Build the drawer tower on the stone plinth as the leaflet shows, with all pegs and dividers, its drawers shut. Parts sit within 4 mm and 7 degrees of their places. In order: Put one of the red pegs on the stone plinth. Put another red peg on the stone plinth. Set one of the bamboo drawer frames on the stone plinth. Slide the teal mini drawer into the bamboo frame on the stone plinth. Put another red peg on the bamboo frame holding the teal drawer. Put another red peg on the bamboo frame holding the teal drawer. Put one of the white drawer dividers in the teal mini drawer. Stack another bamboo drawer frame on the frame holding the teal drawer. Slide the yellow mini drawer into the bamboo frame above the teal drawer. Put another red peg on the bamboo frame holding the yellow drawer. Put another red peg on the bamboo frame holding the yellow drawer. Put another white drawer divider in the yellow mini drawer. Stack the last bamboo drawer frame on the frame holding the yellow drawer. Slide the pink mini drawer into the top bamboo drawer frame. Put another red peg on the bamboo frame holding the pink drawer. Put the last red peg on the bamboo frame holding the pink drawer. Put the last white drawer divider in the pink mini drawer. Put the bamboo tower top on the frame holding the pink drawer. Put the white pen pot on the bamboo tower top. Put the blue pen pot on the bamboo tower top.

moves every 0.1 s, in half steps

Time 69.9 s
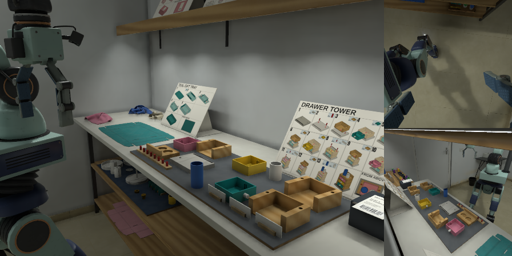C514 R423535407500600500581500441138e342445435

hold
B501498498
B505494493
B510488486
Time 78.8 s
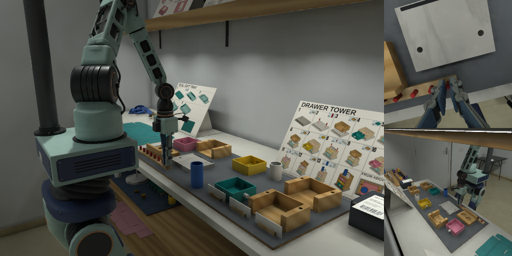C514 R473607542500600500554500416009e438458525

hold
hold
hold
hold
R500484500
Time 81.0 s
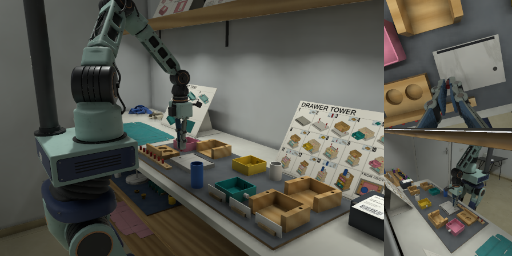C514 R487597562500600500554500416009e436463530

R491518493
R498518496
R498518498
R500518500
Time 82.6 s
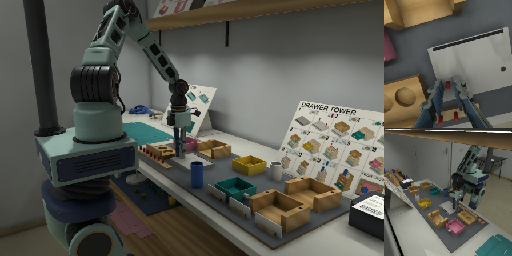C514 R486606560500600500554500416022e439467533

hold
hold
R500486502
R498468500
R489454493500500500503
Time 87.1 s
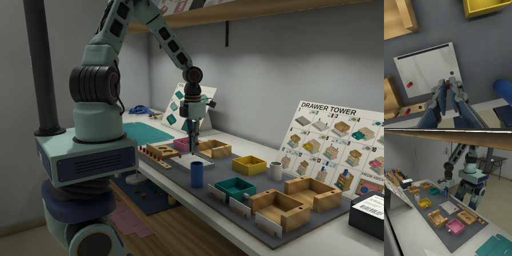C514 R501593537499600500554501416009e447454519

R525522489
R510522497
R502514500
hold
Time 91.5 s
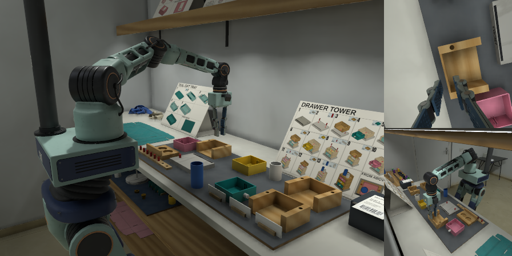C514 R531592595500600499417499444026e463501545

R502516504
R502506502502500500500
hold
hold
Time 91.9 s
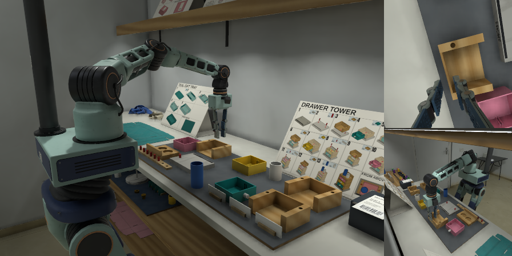C514 R532595596500600500416500446026e463503545

R500514498500502500500
R502530498
R502546500
R502554500
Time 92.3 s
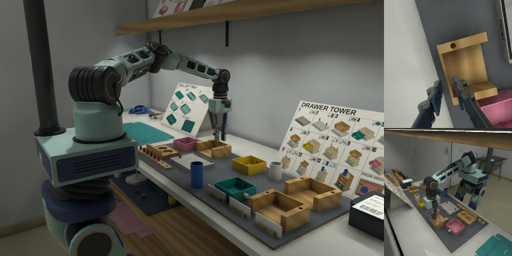C514 R532600596500600500415500447026e464506545

R500548500
R500532500
R500514500
R500504500
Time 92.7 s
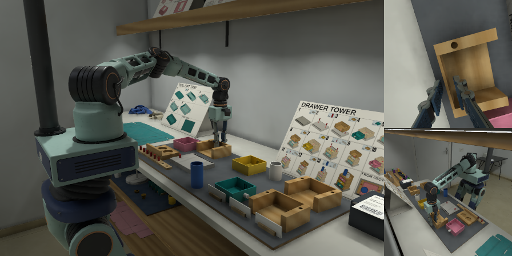C514 R532608595500600499415500447026e465510546

hold
hold
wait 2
R500500500500500500474
hold
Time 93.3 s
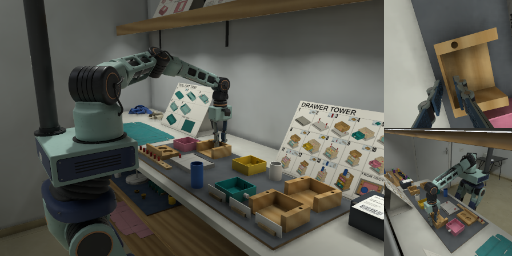C514 R532608595500600500415500447023e465510546

hold
hold
hold
hold
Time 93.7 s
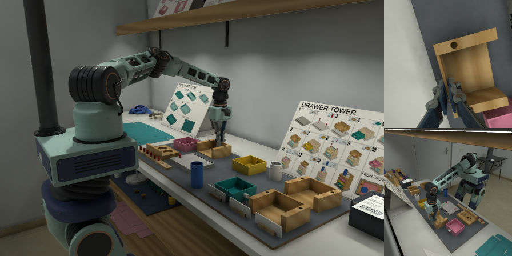C514 R532608595500600500415500447004e465510546

hold
hold
R500480500
R500458500500498500500
R493430495500490500500
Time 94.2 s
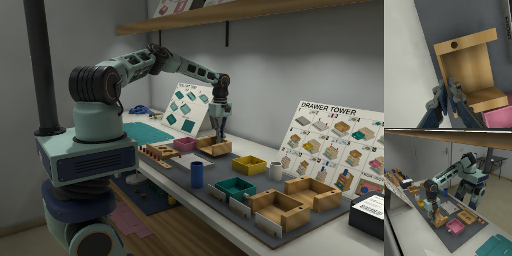C514 R532602595500600500416500445004e464507546

R488412485500478500500e472440497
R477412474498458500500
R468428463498436502500
R461454456498422502500
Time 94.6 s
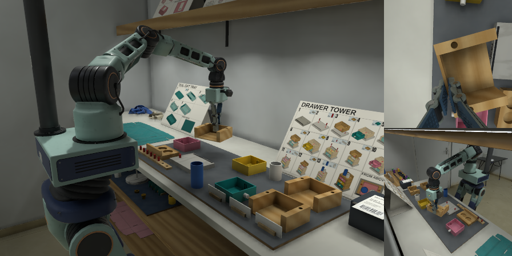C514 R526585589500600501443501418004e456492544

R457476450498414500500
R455494450496412500500e464442480
R455500450496410502500e471448477
R459502452496412502500e479450474
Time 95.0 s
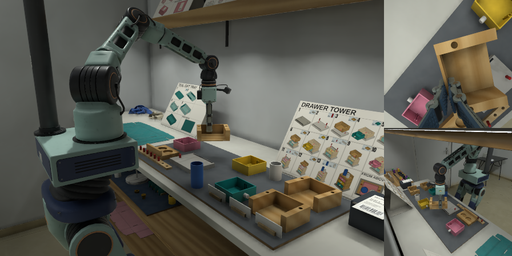C514 R517584578500600501507501400004e448477539

R457502450498414500500e483446468
R455502450498412500500e486446463
R457502450498412500500e492450463
R459502452496412500500e496452460
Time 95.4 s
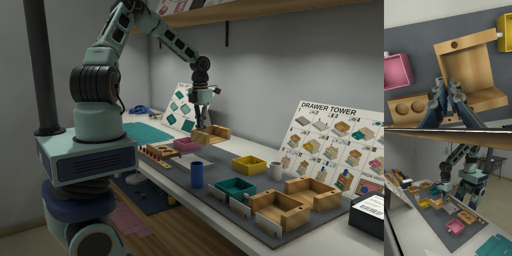C514 R507584567500600501567500426004e445465531

R457502450496412500500e500454458
R455500450498410500500e499456456
R457502450498412502500e501458454
R456502448498412500500e505462453
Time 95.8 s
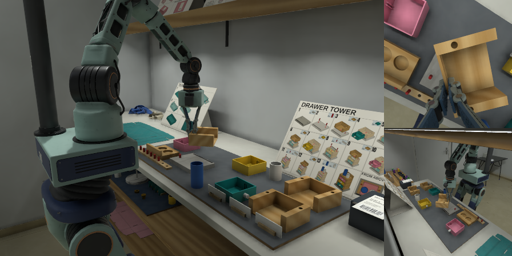C514 R497585556500600500599500486004e445455520

R457504452498414500500e505466455
R459508454498416500500e506472461
R461514456498422500500e509478467
R473520469500444500500e510490483
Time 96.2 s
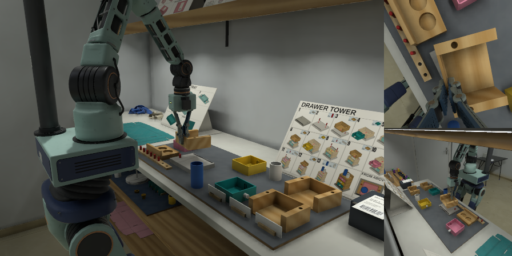C514 R489587546500600500590500544004e447448511

R484526484500468500500
R493524493498486500500
R500516498500496500500
R500506500
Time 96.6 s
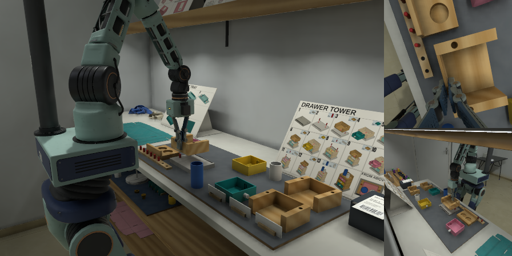C514 R487592544500600500585500553004e449449512

hold
hold
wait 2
R503510494
R505518487
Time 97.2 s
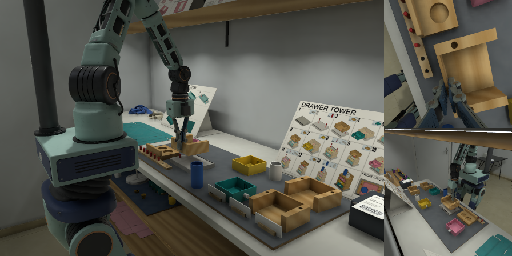C514 R488593544500600500585500553004e450449513

R505520485
R505516487502500498500
R503516492
R502516496
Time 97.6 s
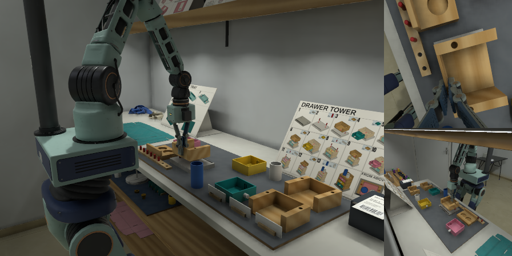C514 R488596541501600501585499553004e453451514

R500514500
R500514500
R500514500
R500516500
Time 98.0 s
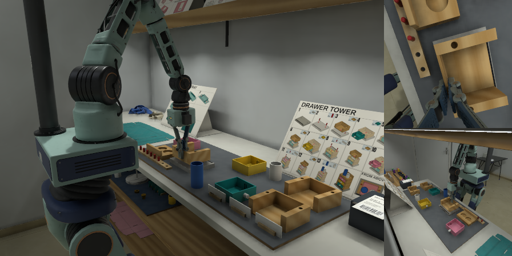C514 R489600541501600501585499553004e455453515

R500514500
R500512500
R500506500
R500502500
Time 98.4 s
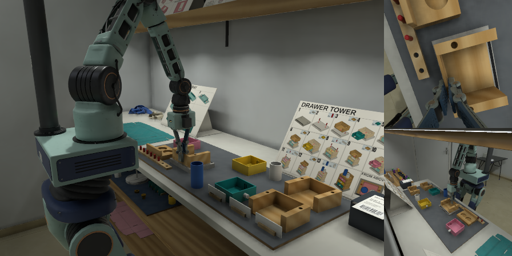C514 R489603541501600501585499553004e456454517

hold
hold
R500500500500500500513
hold
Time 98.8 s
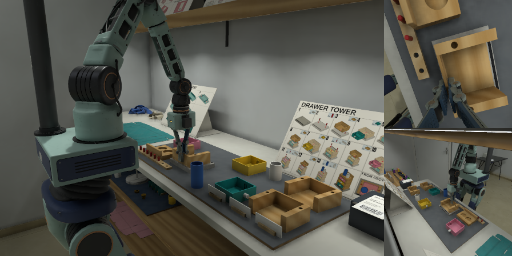C514 R489603541500600501585499553007e457454516

hold
hold
hold
hold
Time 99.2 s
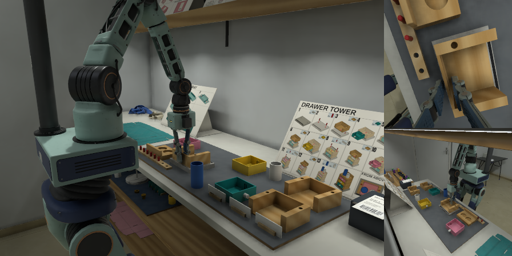C514 R489603541501600501585499553019e457454517

R500482500
R500460500500500500503
R502442496500502500500
R507434487498506500500
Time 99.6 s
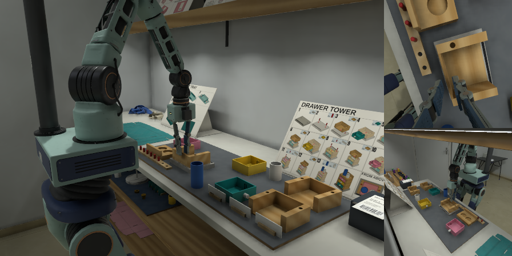C514 R489593541501600501585499552022e453450512

R522442464498522500500e476470460
R536460438500538502500e492478463
R546476419500548502500
R551488412498552500500
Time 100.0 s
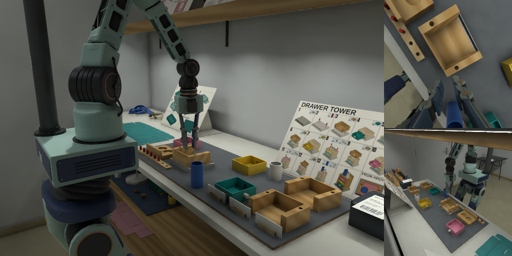C514 R497585527500600501597499525022e451444503

R553496410498554500500
R551500412498554500500
R553500410498556500500
R555500408498556500500
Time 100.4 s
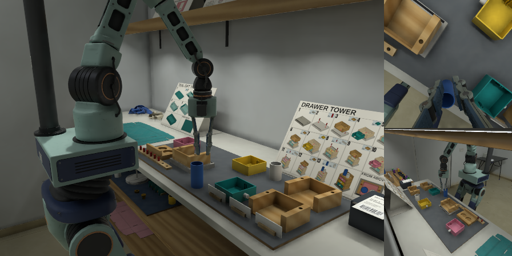C514 R509585507500600500599500483022e457444499

R553500410500554500500e536508496
R553500410500554500500e538512498
R553500412498554500500
R553502410498554500500
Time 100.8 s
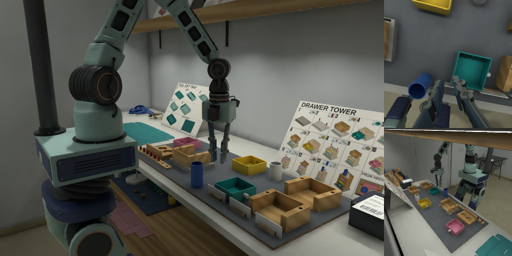C514 R521585487499600500583501444022e466446497

R551506412498554500500
R551514412500552498500
R547530425500546498500
R536542438498538498500e562542502
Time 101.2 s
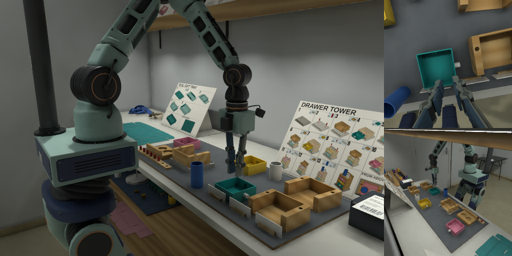C514 R532590469499600501556501417022e479452495

R521544466498522500500e547536505
R507538489e530524501
R502522498e514512501
R500506500500500498500
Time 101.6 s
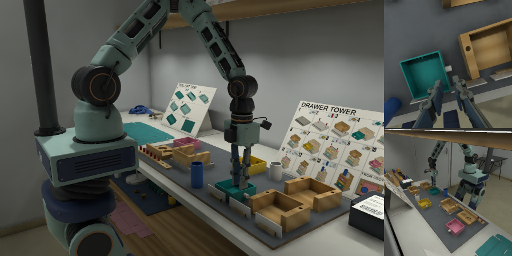C514 R534596466499600500551500414022e487458495

hold
R500500500
R500502500
R500512502
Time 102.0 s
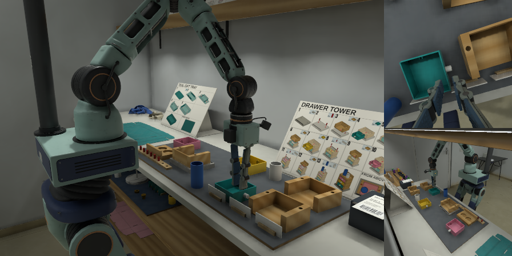C514 R533597466500600500551500414022e487458495

R498524502
R498536502500498500500
R498544502
R500538500
